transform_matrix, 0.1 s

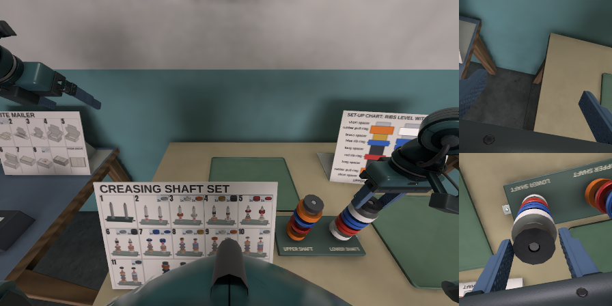R 320 -347 1025, 0 0 -100, 0 100 0, 54. L 502 409 1197, 61 0 -79, 0 -100 0, 110. Base. Head 0 41. Camera 113 0 1369, 75 0 -66, 0 -100 0
right matrix: -1.000 -0.003 -0.001 0.320 -0.003 1.000 0.004 -0.347 0.001 0.004 -1.000 1.025; gripper: 0.054
left matrix: 0.789 -0.003 0.615 0.502 -0.004 -1.000 0.000 0.409 0.615 -0.002 -0.789 1.197; gripper: 0.110
base: 0.000 0.000 0.000
head: -0.001 0.722

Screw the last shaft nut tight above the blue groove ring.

right matrix: -0.901 -0.433 -0.002 0.320 -0.433 0.901 0.003 -0.347 0.001 0.004 -1.000 1.025
